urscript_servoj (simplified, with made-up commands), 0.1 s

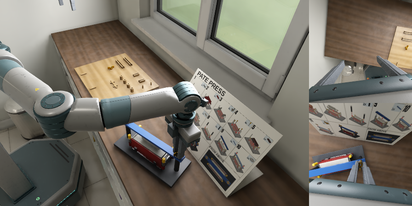R joints 74 95 -73 61 -89 91 166, 333 -886 133, 0 0 -100, -34 -94 0, 17. L joints 108 37 -93 81 103 -100 45, 676 257 292, 0 0 -100, 0 -100 0, 128. Torso joints 659. Base. Camera -72 -1119 795, 56 48 -68, 65 -76 0
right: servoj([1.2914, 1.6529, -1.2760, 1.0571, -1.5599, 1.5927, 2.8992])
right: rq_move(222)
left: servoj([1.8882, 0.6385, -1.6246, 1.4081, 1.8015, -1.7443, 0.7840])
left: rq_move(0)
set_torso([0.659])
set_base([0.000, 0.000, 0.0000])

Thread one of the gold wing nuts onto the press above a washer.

right: servoj([1.2900, 1.6503, -1.2751, 1.0525, -1.5599, 1.5934, 2.8797])
right: rq_move(150)
set_base([0.000, 0.000, -0.0001])
